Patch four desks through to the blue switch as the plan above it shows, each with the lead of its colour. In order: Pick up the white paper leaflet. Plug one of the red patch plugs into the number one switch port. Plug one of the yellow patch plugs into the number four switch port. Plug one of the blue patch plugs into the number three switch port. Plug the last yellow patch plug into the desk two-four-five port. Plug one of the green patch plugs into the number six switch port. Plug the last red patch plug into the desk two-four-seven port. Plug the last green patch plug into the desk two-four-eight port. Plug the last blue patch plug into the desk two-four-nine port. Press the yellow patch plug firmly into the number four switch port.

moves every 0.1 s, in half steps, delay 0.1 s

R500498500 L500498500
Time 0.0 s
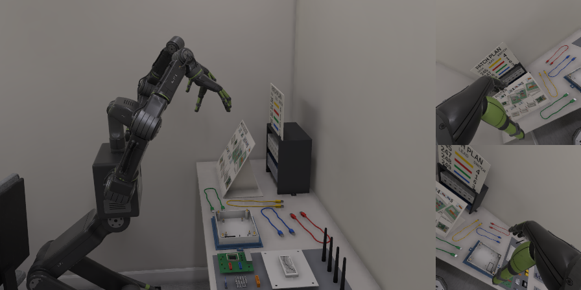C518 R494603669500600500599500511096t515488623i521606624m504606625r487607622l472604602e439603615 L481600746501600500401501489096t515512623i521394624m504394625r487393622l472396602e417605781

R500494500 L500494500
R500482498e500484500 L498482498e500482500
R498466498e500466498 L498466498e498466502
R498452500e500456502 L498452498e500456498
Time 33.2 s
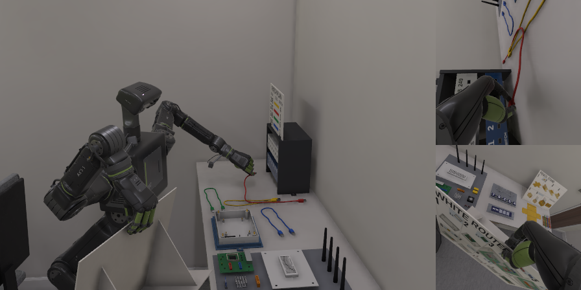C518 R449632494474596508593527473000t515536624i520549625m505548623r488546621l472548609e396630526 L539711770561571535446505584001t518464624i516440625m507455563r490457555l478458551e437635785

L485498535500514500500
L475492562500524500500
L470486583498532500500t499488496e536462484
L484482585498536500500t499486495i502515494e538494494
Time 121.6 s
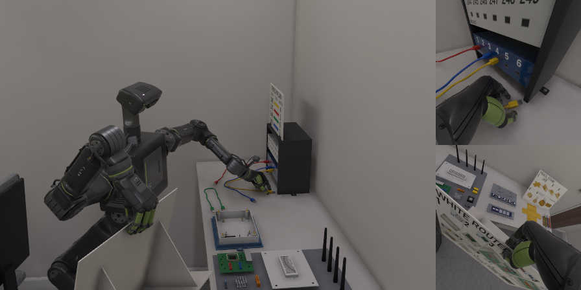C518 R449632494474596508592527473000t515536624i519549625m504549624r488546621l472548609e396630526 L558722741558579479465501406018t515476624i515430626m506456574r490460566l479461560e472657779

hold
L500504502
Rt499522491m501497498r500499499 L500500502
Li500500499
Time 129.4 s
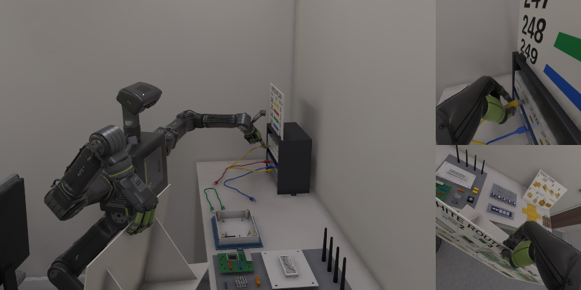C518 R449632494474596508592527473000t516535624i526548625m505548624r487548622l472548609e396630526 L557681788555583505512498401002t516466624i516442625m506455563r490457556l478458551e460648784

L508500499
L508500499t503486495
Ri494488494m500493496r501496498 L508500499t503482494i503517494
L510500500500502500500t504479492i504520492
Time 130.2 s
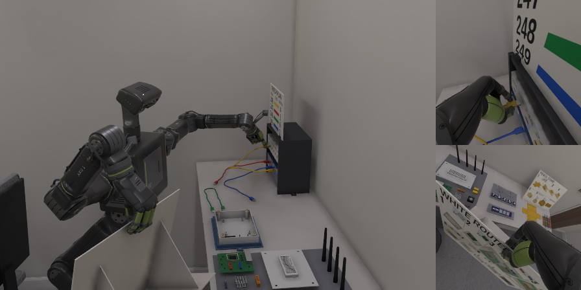C518 R449632494474596508593527473000t516537624i518550625m503548624r488545620l472548609e396630526 L559681788555583505512498401001t513464624i517442626m506455563r490457556l478458551e463649783

L512500498t509472487i505529485
L514502496
L514502498
Ri498483492r500497498 L512504498
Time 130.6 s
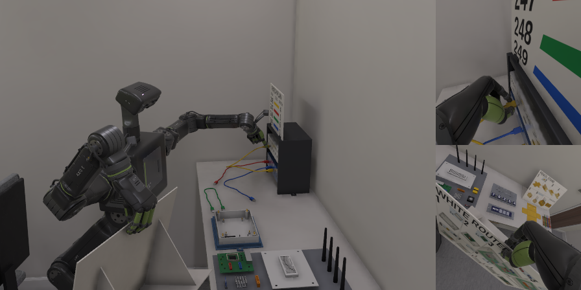C518 R449632494475596508593527473000t517537624i521549625m504548624r488546621l472548609e396630526 L560680788555583505512499401001t513465624i516442625m506455563r490457556l478458551e464649782

hold
L510504499
L504502501500500500500
Rt500525489i499481491r500499500 Lt510472487i506528486
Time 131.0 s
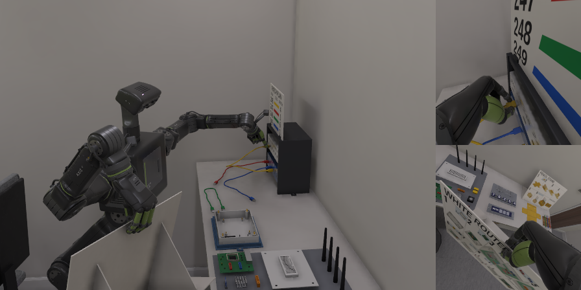C518 R449632494475596508593527473000t517537624i520550625m504547623r488544620l472548609e396630526 L560680788555583506512499401001t514465624i516442625m506455563r490457556l478458551e464649782

hold
hold
hold
Ri498482492r501497498
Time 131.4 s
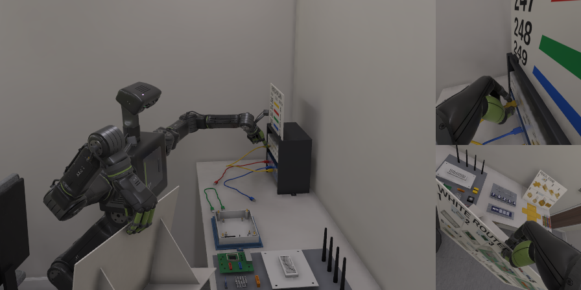C518 R449632494475596508593527473000t517537624i521550625m504548624r488546621l472548609e396630526 L560680788555583506512499401001t514465624i516442625m506455563r490457556l478458551e464649782

hold
L506504497t510464482i508535480
L509504495t511463480i509536478
L513504492
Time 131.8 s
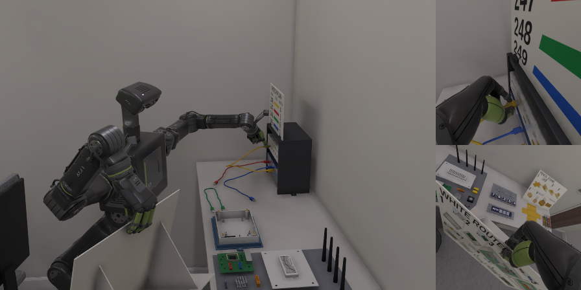C518 R449632494475596508593527473000t517537624i521549625m504548624r488545620l472548609e396630526 L560680787555583506513499401001t514465624i516442625m506455563r490457556l478458551e464649782

Rt499525490 L521502491
L529502490
L535504491
L535506489t506463480i509538477
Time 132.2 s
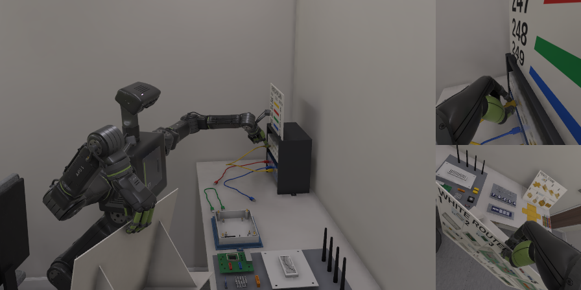C518 R448632494475596508593526473000t516536624i521549625m504548624r488545620l472548609e396630526 L561680787555584507514499401000t516463623i516441625m506455563r490457556l478458551e466650782

L525506488t503465481
Rt498526489i498483492 L515504490
L503506495
L496506499t505470483i509543475
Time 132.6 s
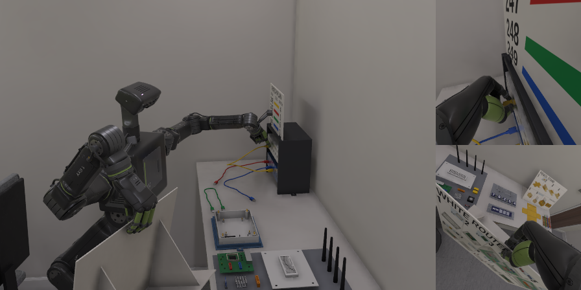C518 R449632494474596508593527473000t516536625i521549625m504548624r488545620l472548609e396630526 L563680787555583507513499401000t515459622i515437626m506455563r490457556l478458551e469651781

L490506501
L490504500
L492504499
hold
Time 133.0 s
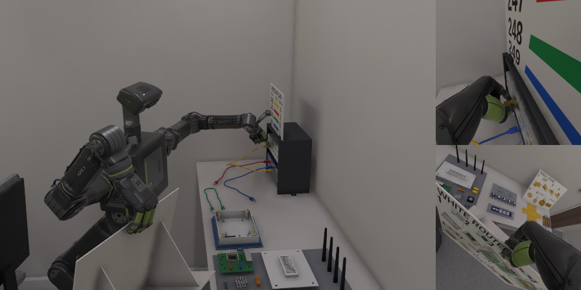C518 R449632494474596508592527473000t516536625i521549625m504548624r488545620l472548609e395630526 L562680787556583506512499401000t518460622i516438626m506455563r490457556l478458551e466650782

hold
L496502501t501481492i504526490
L498500502t500498499i500503499
L498500502t500501500i500498500
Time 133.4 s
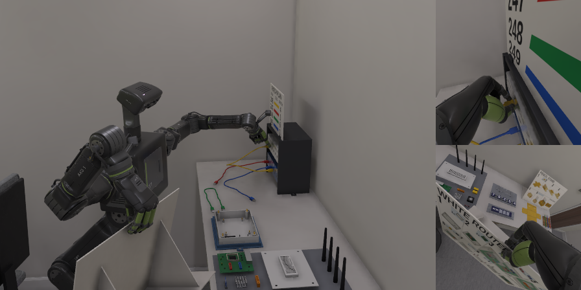C518 R449632494474596508592527473000t516536625i521549625m504548624r488545620l472548609e396630526 L562680787555583506512499401000t518461623i516439626m506455563r490457556l478458551e466650782

Lt500503500i500496500
Lt499509500i500491499m500500502r500501502l500501501
L498498502t498513500m500502504r500501504l500501503
L496492501t498511501i500496500m500501507l501502506
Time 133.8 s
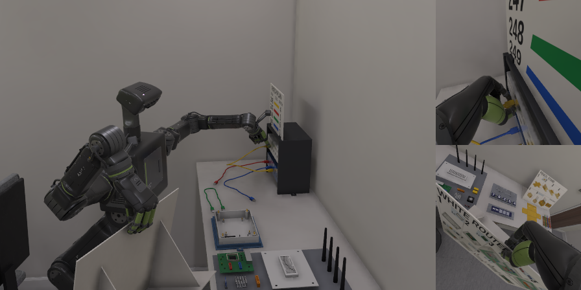C518 R449632494474596508592527473000t516536625i521549625m504548624r488545620l472548609e396630526 L562680787555583506512499401010t517468623i516432625m506455564r490458557l478459551e466650782

L492486499t498505501i499500500m500501507r500501506
Rt497526489 L486476498m500500506r500500504
L480466499m500501503r500499503l500500502
L471462498i500501500m500500502r500500502l500500502
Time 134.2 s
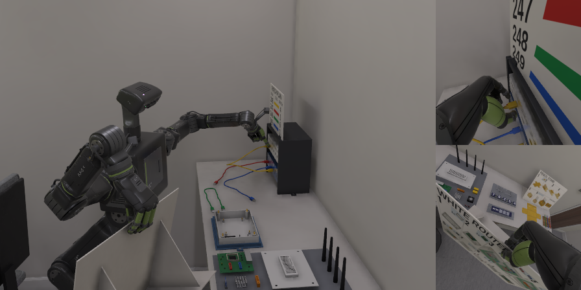C518 R449632494474596508592527473000t516536625i521549625m504548624r488545620l472548609e396630526 L560677787555583506512499401018t515476624i515430625m507457572r490459563l479461557e465649782

L461466498
L445478496l500500502
L427486497r500501501
L412494495m500500501
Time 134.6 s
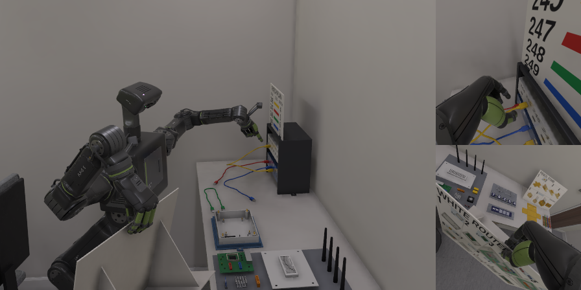C518 R449632494474596508592527473000t516536625i521549625m504548624r488545620l472548609e396630526 L550671786555583506512499401017t515475624i515430625m507457573r490459565l478461559e458646784

L408498494r500501501
L410500493e412486505
L418500494e417492500
L439500495e439488495
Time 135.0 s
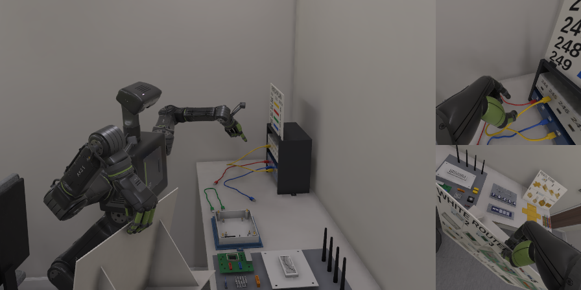C518 R449632494474596508592527473000t516536625i521549625m504548624r488545620l472548609e396630526 L528670785556583506512499401017t515475624i515430625m507457574r490460566l478461560e435641786

L461500498e459494496
L482500499e481496497
Le494498499
hold
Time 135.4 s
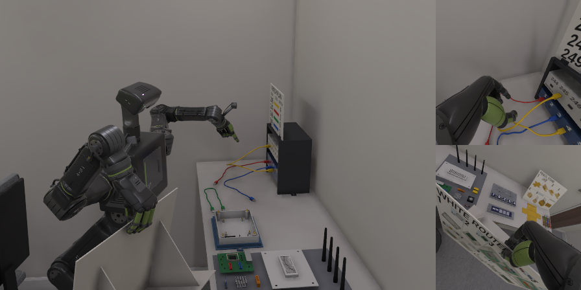C518 R449632494474596508592527473000t516536625i521549625m504548624r488545620l472548609e396630526 L522670784555583506512499401017t515475624i515430625m507457574r490460566l478461560e429640786

hold
Rt496526488m501496498
hold
L502500502
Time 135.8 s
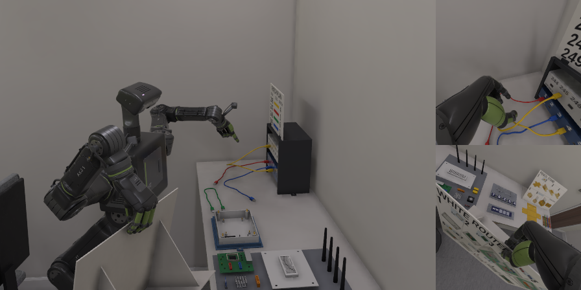C518 R449632494474596508592527473000t515536624i521549625m504548624r488545620l472548609e396630526 L522670784555583506512499401017t515475624i515430625m507457574r490460566l478461560e429640786

L504500501
hold
hold
hold
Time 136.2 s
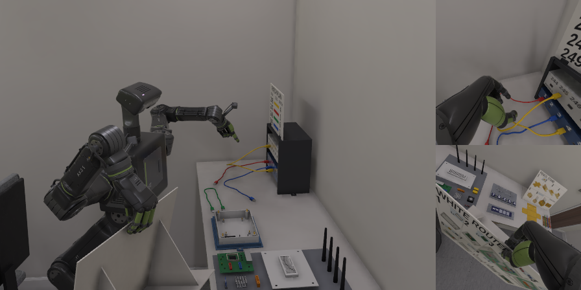C518 R449632494474596508592527473000t515536624i521549625m504548624r488546620l472548609e396630526 L522670784555583506512499401017t515475624i515430625m507457574r490460566l478461560e429640786

B499500504
B496500514
B493499529
L498500502 B489498543
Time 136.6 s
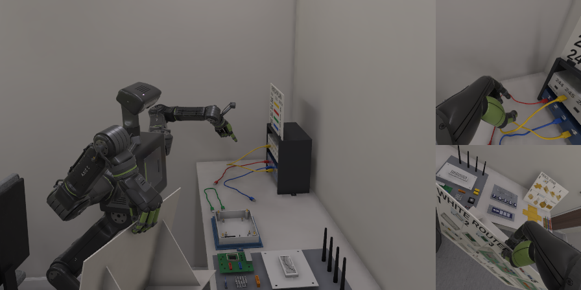C518 R453632495474596507593527476000t515537624i521549625m504548624r488546620l472548609e397630526 L518670787555583507515499401017t515475624i515430625m507457574r490460566l478461560e426640786

B486497555
B483497564
B482497570
B482497572
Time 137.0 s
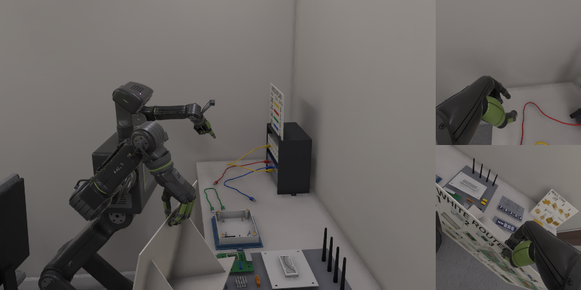C518 R477632507473596502596527495000t515537624i521549625m504548624r488546620l472548609e418630526 L482670806552583518534499406017t515475624i515430625m507457574r490460566l478461560e391640786

B482497570
B483497565
B485497557
B488498547
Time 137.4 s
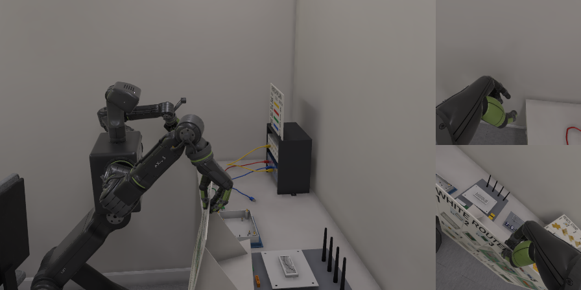C518 R498632523474596496595527514000t515537624i521549625m504548624r488546620l472548609e436630530 L444670817548583528552499415017t515475624i515430625m507457574r490460566l478461560e358640780

B492499533
B496499517
Rm500495497r501496498
hold
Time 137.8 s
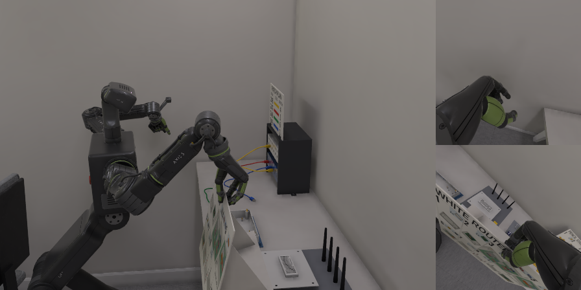C518 R504632529474596495594527520000t515537624i521549625m504548624r488546620l472548609e442630532 L431670819546583531558499418017t515475624i515430625m507457574r490460566l478461560e348640776

hold
hold
hold
L502500502500502500500
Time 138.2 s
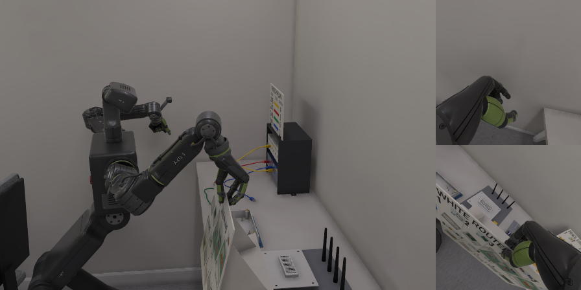C518 R504632529474596495594527520000t515536624i521549625m503548624r488545620l472548609e442630532 L432670819546583531558499418017t515475624i515430625m507457574r490460566l478461560e349640776

L518506495498508500500
L541514488496516503500
L567524476494530503500
L593534460493542505500
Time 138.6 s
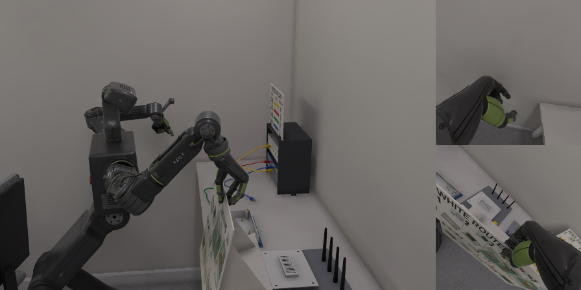C518 R504632529474596495594527520000t515536624i521549625m503548624r488546620l472548609e442630532 L440673816549584523546497411017t515475624i515430625m507457574r490460566l478461560e353641779

L610540441493552505500
L628544420492564503500e572528536
L635546399492572503500
L635546377492578501500
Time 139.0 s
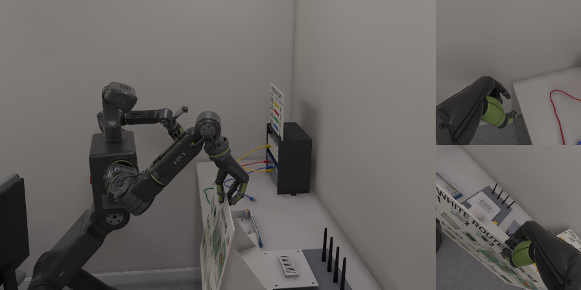C518 R504632529474596495594527520000t515536624i521549625m503548624r488546620l472548609e442630532 L467683797549587495502493400017t515475624i515430625m507457574r490460566l478461560e368646787

L628546355492580499500
L617542337493582497500
L603534325495584493500
L583526322495582491500e602530503
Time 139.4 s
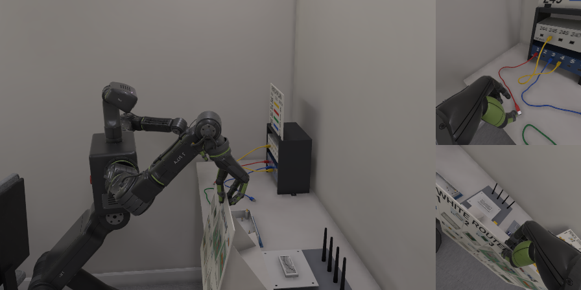C518 R504632529474596495594527520000t515536624i521549625m503548624r488546620l472548609e442630532 L490691766539586467451489414017t515475624i515430625m507457574r490460566l478461560e385651791

L561520325494576489500e594524496
L542512334494570485500e587522489
L524508349494562485500e575520487
L513502371494552487500
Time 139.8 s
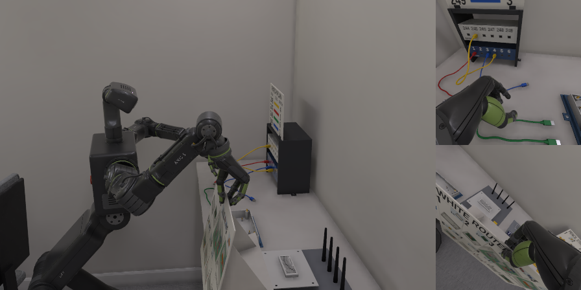C518 R504632529474596495594527520000t515536624i521549625m503548624r488546620l472548609e442630532 L502696724520582446409494458017t515475624i515430625m507457574r490460566l478461560e410658789

L504498394496540488500
L499498423497530490500
L495498454497520492500
L497498480497508496500
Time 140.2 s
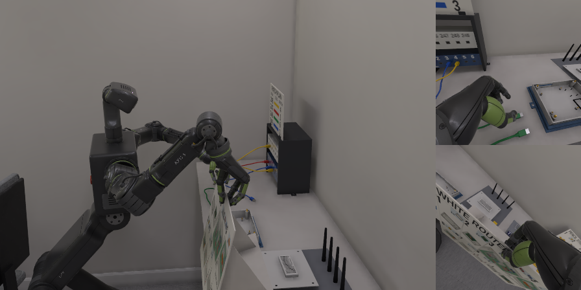C518 R505632528474596495594527520000t515536624i521549625m503548624r488546620l472548609e442630532 L503696706511579440402500481017t515475624i515430625m507457574r490460566l478461560e419661786

hold
hold
hold
Rt495526488r501495498
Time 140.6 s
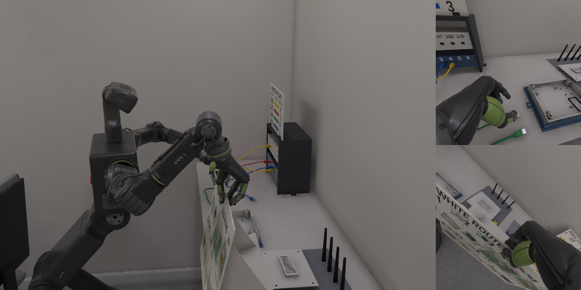C518 R504632529474596495594527520000t515536624i521549625m503548624r488546620l472548609e442630532 L503696705511579440402500482017t515475624i515430625m507457574r490460566l478461560e420662786

L496498503
hold
Rm501496498r502494497 L496498503
hold
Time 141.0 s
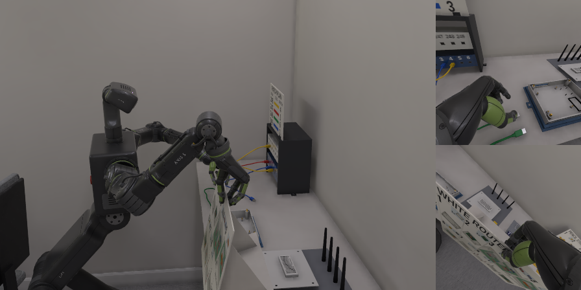C518 R504632529474596495594527520000t515536624i521549625m503548624r488545621l472548609e442630532 L502696705511579440402500481017t515475624i515430625m507457574r490460566l478461560e420661786

hold
Rm501495498r500496498 L498514500
L498534500
L496556501
